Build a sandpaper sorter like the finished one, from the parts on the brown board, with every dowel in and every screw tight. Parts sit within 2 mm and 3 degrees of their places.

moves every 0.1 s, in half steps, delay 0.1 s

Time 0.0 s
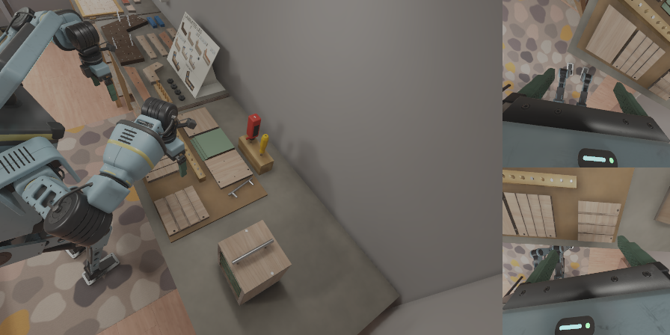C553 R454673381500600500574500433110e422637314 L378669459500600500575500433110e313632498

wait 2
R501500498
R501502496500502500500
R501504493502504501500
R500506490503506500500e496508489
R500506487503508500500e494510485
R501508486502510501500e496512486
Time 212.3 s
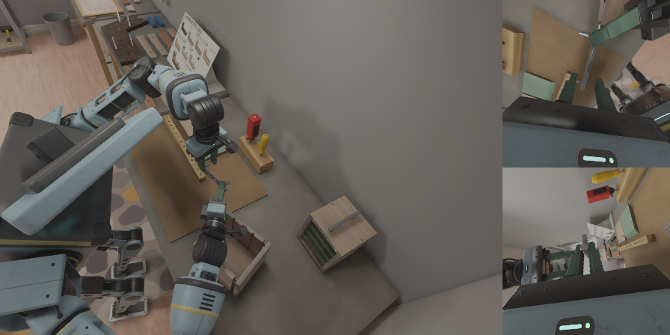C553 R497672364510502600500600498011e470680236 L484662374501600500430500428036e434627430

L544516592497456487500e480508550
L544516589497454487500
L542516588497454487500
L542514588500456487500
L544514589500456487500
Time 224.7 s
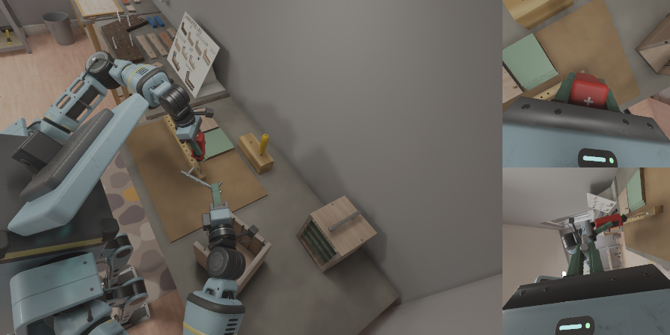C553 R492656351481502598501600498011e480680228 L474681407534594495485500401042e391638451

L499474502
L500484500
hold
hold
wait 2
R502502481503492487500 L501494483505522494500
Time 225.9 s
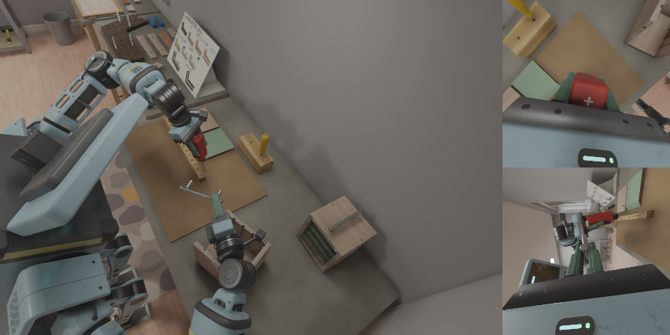C553 R493657342468504595521598503011e478684227 L475676400542590490453512413042e391638451

R502506456507480472500e501528508 L506488461517548483500
R504506457505480471500e504528514 L504490460518548481500
R504506457507480469500e508528519 L503490461519548479500
R504508457507480469500e508528522 L503488461519548479500
R505508455505480471500 L504490460520546478500
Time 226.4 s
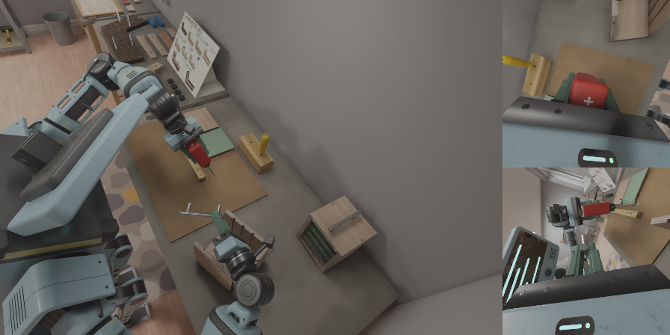C553 R494659330452509587545588515011e479692230 L477673389552584483424536446042e392640451

R507508457505480471500 L504490460522546476500
R505506455505480471500 L503494461522544476500e505502497
R505508455505480471500 L503492461522544476500e507500495
R507508457505480471500 L503492461524544476500e508498493
R507508457507480469500 L503494461524542476500
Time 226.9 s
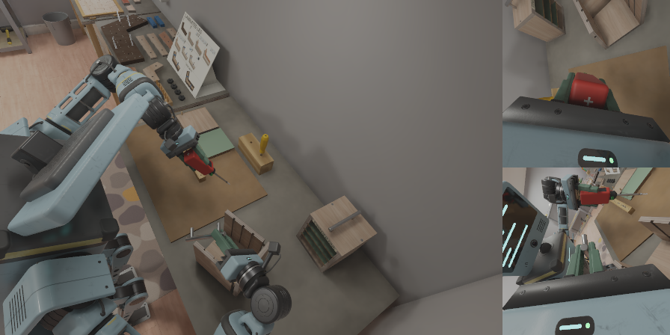C553 R495661318441520578564571530011e480694233 L478671378560576475420560491042e394641450

R507510457507480469500 L504494460524540473500
R508510458505480471500 L504494460524540473500
R510512456505480471500e504486501 L503494461524540473500
R511512458507480472500e504484498 L503494461525540472500
R511512458505480471500 L503496458528540471500
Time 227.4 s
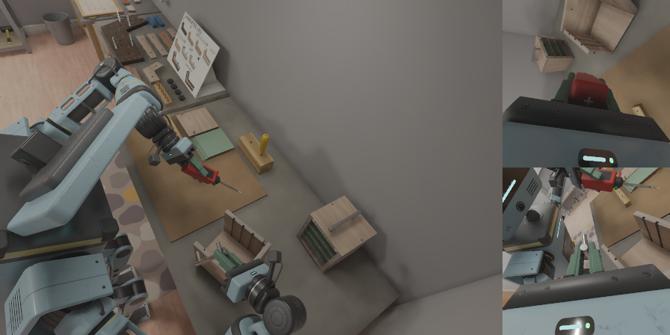C553 R498664305434535566574547548011e483691235 L479670366567566466445575538042e398642448

R513514459505480471500e504486501 L501498460528538471500
R515516463505482471500e495458478 L503498461527536470500
R515516466505482471500e483434458 L502500463525534469500
R515516466505484475500e481430459 L501504467523528472500
R515516471505486478500e483444471 L501506473522524476500
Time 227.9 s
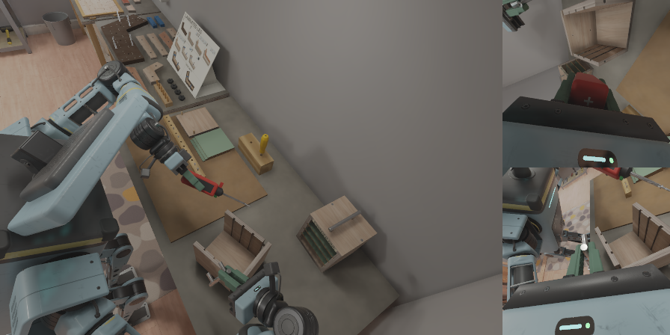C553 R502669294435550557573524564011e480679229 L480670355571556458485571569042e401643445

R515516476506486479500e486454479 L502508476520524478500
R516518477505486478500e490456484 L500510477520524475500
R518520478504486480500e489460488 L501516480520524475500e503504500
R522524479504486480500e492466494 L501516480523524472500e508510496
R532534477503490484500e498476499 L501524480527526470500e507512501
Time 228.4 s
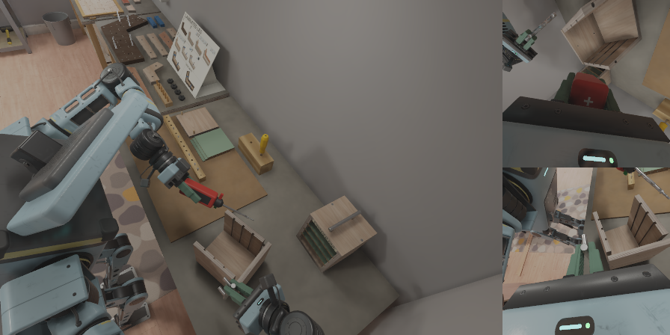C553 R506673288438559551568508573011e478670225 L480673349573550452514557581042e403644444

R541542481502492488500e505486507 L501526480528528466500e510522500
R544550490501494493500e513498516 L501532483529528464500
R546552501e520504524 L500534487530528463500
R547552512501500498500e525504530 L501532493530528463500
R547550525 L500540497526524465500
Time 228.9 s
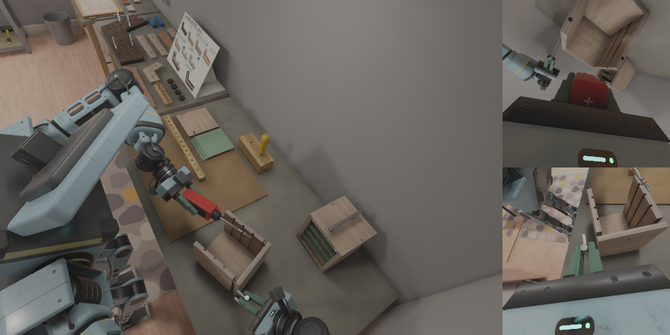C553 R516684284440564548563501577011e480667228 L480681345574540445549525584042e406650444

R542546537 L498558499519516474500
R538542546 L498578499511510486500
R535540552 L500592500505504494500
R533538552 L504584495
R531534551 L513546490
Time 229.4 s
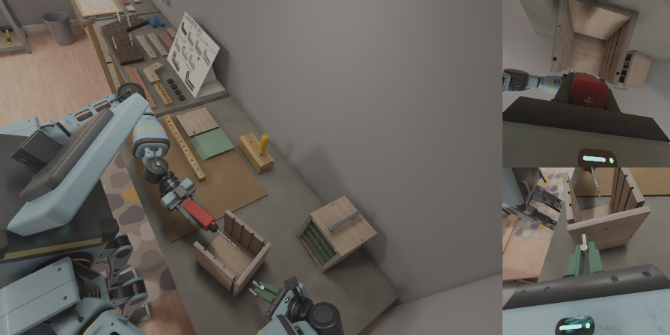C553 R528697295441564548563500577011e488669241 L481699344573534441563500578042e408667446

R524526543 L518510484
R514516527 L513496487
R506506512 L505498494
hold
hold
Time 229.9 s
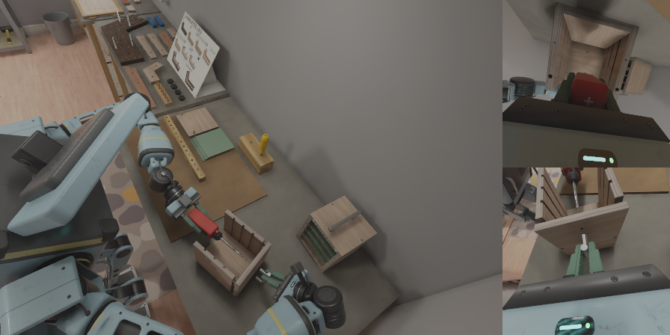C553 R533703304441564548563500577011e493671251 L484705341573534441563500578042e411673443

hold
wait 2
R494500501
R489502504e494494488
R486502504
R486500504500498500500
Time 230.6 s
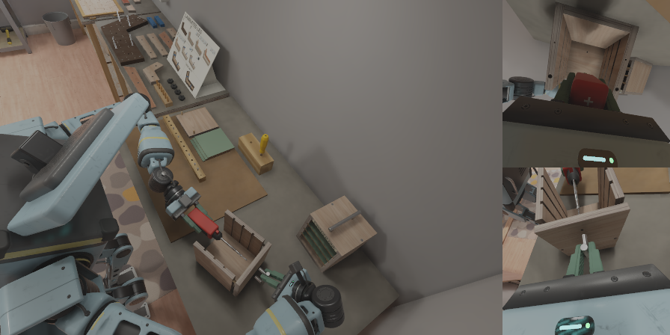C553 R532704305441564549564500577011e492670249 L484705341573534441563500578042e411672443

R490502502
R495500503
R495498506
R493498505
hold
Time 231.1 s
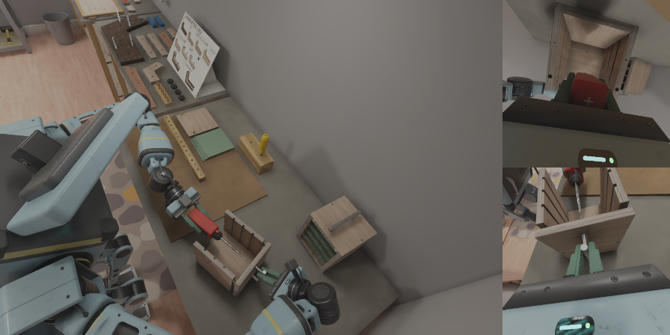C553 R530704306441565548563500578011e492671248 L484705341573534441563500578042e411673443

hold
hold
hold
hold
R499500502
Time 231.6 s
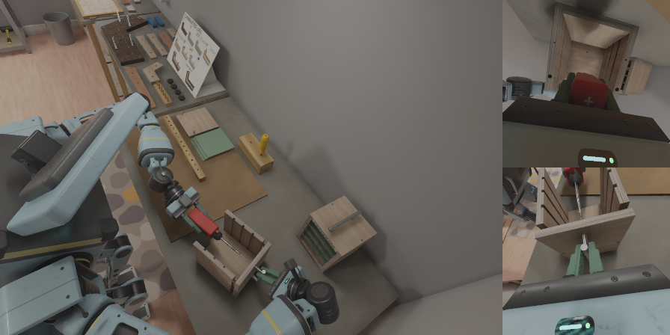C553 R530704306441565548563500578011e492671248 L484705341573534441563500578042e411673443

R502500501
R500500503
R497498503
R496498502
hold
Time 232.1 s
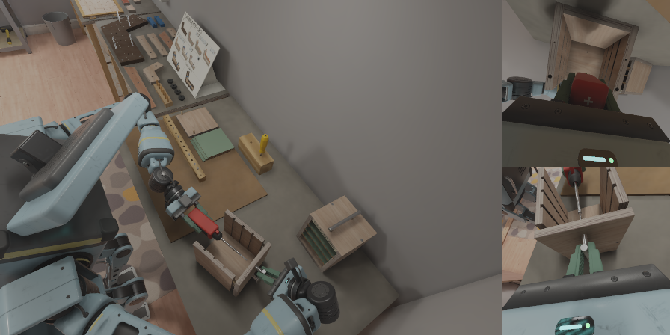C553 R530704306441565548563500578011e492671248 L484705341573534441563500578042e411673443

hold
hold
hold
R500498500500498503500
hold
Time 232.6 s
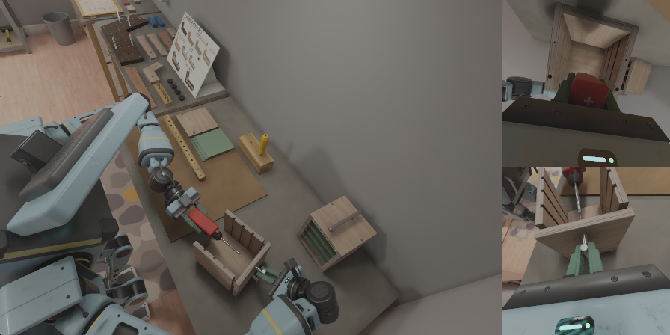C553 R530704306441565548563500578011e492671248 L484705341573534441563500578042e411673443

hold
R496500502
hold
hold
hold
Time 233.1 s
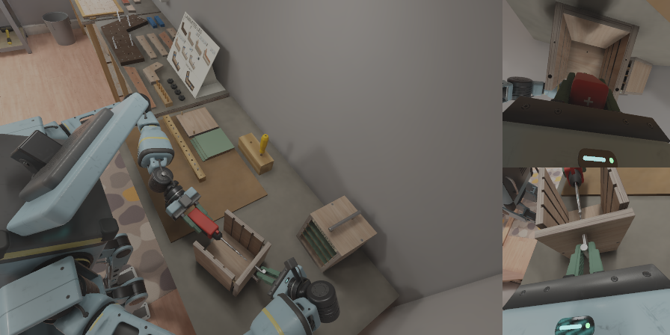C553 R530704306440565547562501578011e492671248 L484705341573534441563500578042e411673443

hold
hold
L507494498
L513490493498500499500
L513490490
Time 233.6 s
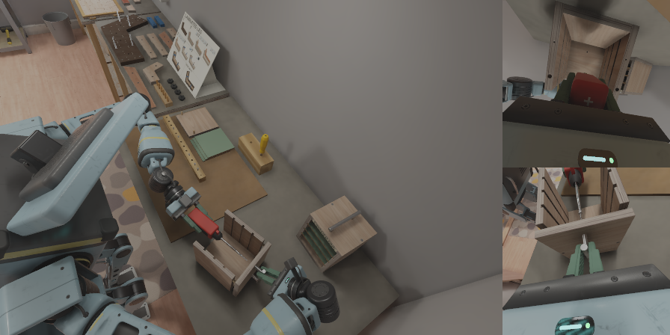C553 R530704306440565547562501578011e492671248 L484705341573534441563500578042e411672443

L510494490
L509498495
L507498495
L504498495
L504498495
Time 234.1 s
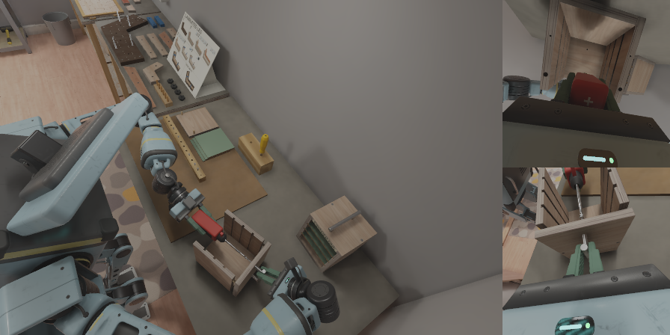C553 R530704306440565547562501578011e492671248 L488704339573533441563501578042e414672440

hold
hold
hold
L504498498
L508498493
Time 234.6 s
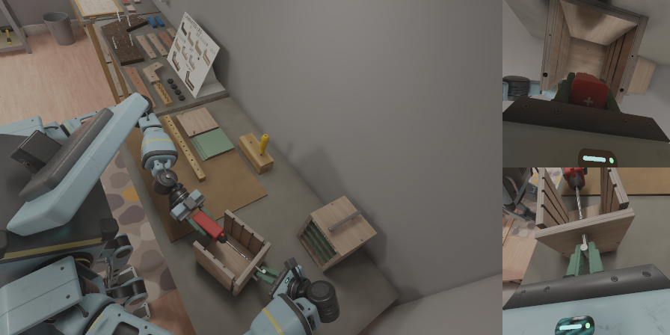C553 R530704306440565547562501578011e492671248 L488704338573533441563501578042e414672439

L509498492
L508498493
R496498502 L508498493
R493498505 L508500493
R492498507 L507498495
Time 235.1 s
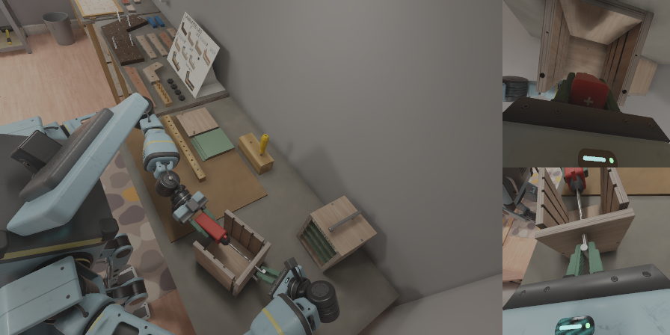C553 R530704306440565547562501578011e492671248 L491704336573533441563501578042e416671437

R490500510 L509498495
hold
hold
hold
R490500510
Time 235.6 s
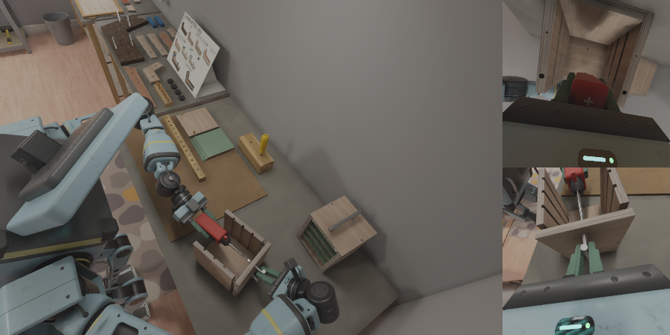C553 R529704306441565547563501578011e492671248 L491704336573533441563501578042e416671437

hold
hold
hold
hold
hold
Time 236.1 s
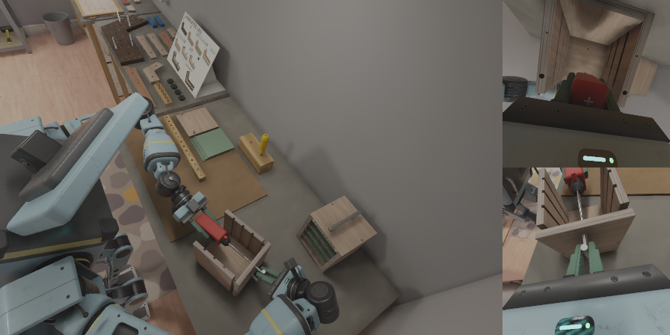C553 R529704306441565547563501578011e492671248 L491704336573533440563501578042e416671437

hold
L508496493
hold
L509496495
L509496495
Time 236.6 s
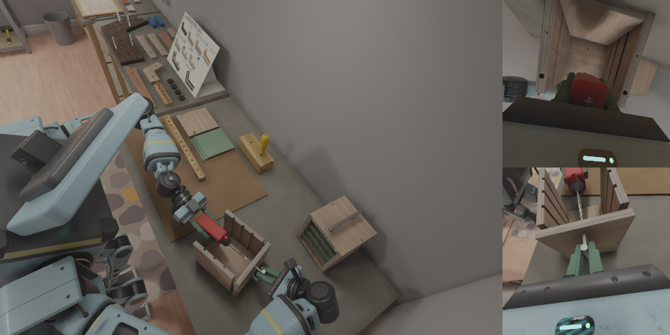C553 R529704306441565547563501578011e492671248 L491704336573534441563501578042e416671437

hold
L508496493
hold
hold
hold
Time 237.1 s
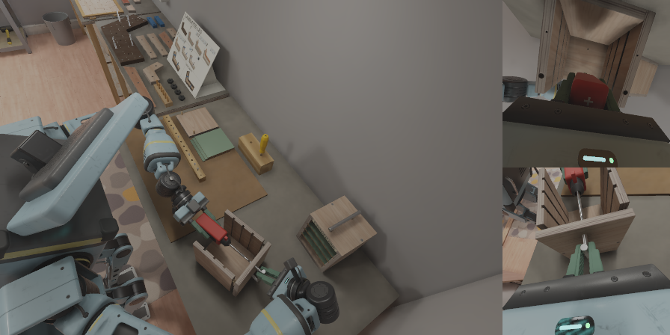C553 R529704306441565547563501578011e492671248 L491704336573534441563501578042e416671437

hold
hold
R488500511 L511496493
R486500514 L513496490
R482500516 L514496489
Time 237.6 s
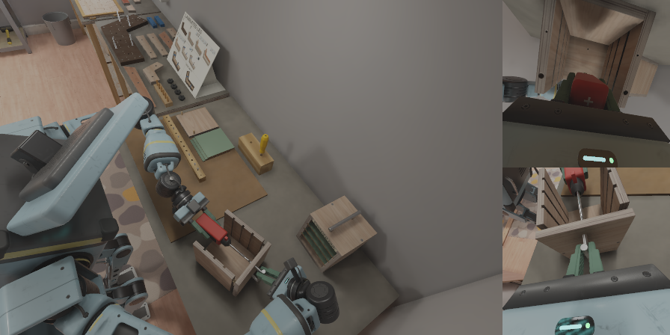C553 R529704306441565548563501578011e492671248 L491704336573534440563501578042e416671436

R481500518 L517496485
hold
L519496487
hold
hold
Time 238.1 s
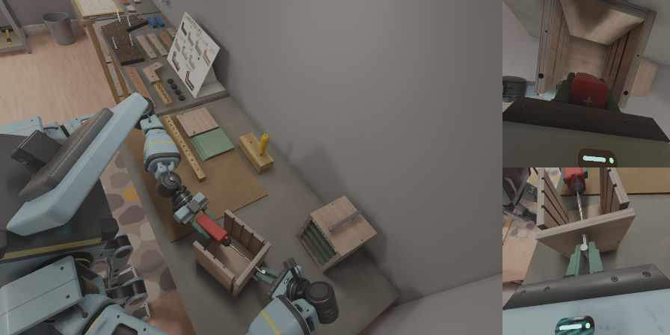C553 R529703305442566548564501577011e491671247 L491704336573534440563501578042e416671436

hold
hold
hold
L517496485
hold
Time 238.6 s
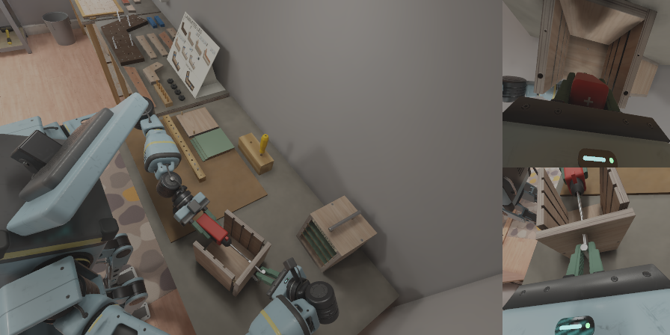C553 R529703306442566548564501577011e491671247 L492704336573534440563501578042e416671436

hold
hold
hold
hold
L517496488
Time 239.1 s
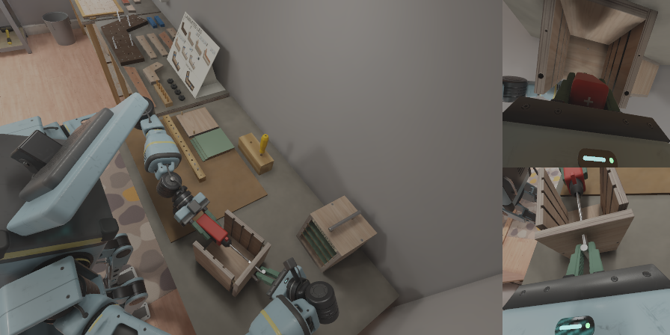C553 R529703306442566548564501577011e491671247 L492704335573534440563501577042e417671436

hold
hold
hold
hold
hold
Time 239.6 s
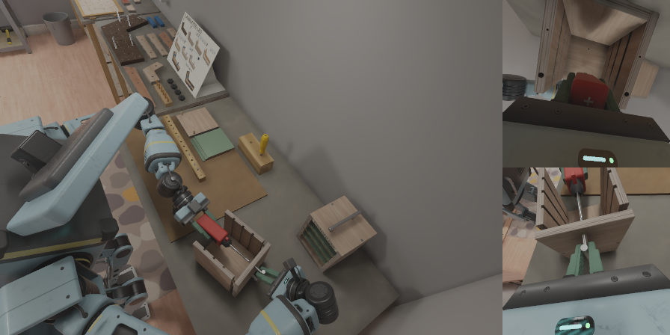C553 R529704306442566548563500577011e491671247 L492704335572534439563503577042e417671436

hold
hold
L517496488
hold
L520496488
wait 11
L521496486
hold
hold
hold
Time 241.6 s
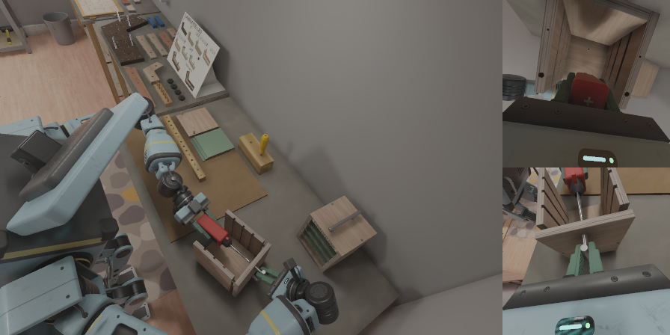C553 R529704305442566548564500577011e491671247 L492704335572534439563504577042e417671436

hold
R486500517 L516496490
R490500512 L511496493
R494500508 L505498497
R497502503502498504523 L499498502
L490496510
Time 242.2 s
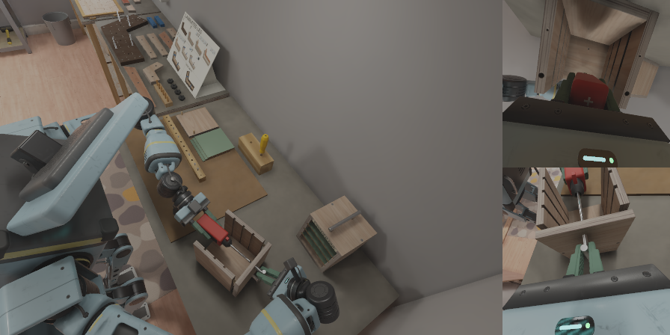C553 R529704306441565547563500578019e492671248 L492704335573534440563501578042e417671436

R501500498 L479496516
R509488492 L483496515
R520478485 L492500507
R525474482
R522476482497502500500 L499494502497498503500
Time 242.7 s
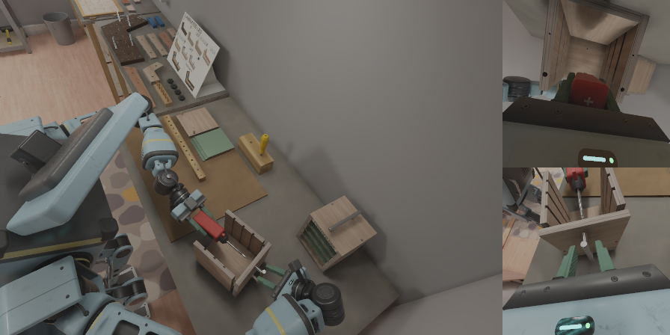C553 R532701304440564548562501578034e493670250 L489704338573533441563501578042e414671439

R515486484485514509503 L496466512486490517500
R507498488472528521500 L495436522476482532500
R502504491466536526500 L493424528470478540500e481420511
R502506491466536526500 L493422528470476540500e475424508
R502504491467536525500e498490496 L493424528470474540500
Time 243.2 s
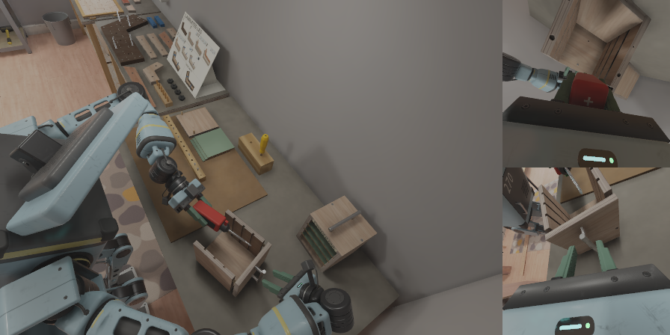C553 R535699300440565547575526561037e494668254 L488691343572541444548529583042e412659440

R502504491466536526500 L493422528471472539500
R502502491467536525500 L493422528470472537500
R500508490466536526500 L493426528470470537500
R503504490467536528500 L495424529473470537500
R503504490467536528500 L496424530473468537500
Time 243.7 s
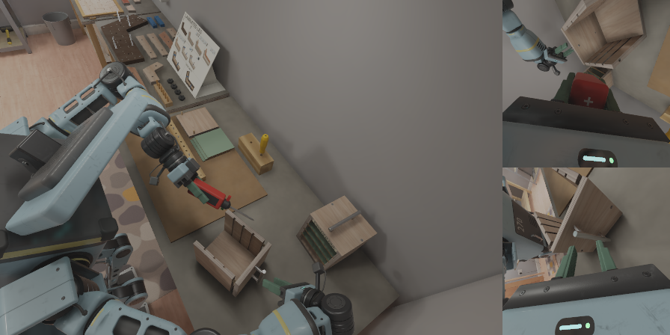C553 R536700298440564547579559520037e494667253 L486670350569553450508562578042e404641441

R502506491467536525500 L505430538472466534500
R502506491466536526500 L518436545472466534500
R502504491466536526500 L534452550474466535500
R501506493466536526500 L546470555475464534500e509492482
R501508493466536526500e500492497 L554486557476462532500e515496479
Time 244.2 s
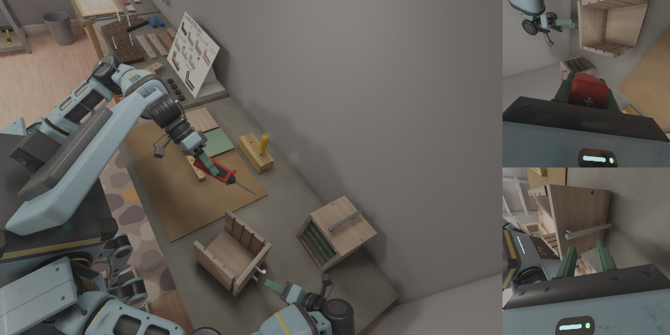C553 R536702295440564548557576469037e494667253 L492654364562566458457574552042e403634439

R502508494469536526500 L556494555476462530500e523500475
R501506496469536526500 L553500561476460530500e524504476
R501510496466536526500 L543502568478460531500e519502479
R501508498466536526500 L511500568479458529500
R500508500466536526500 L476500565480458528500
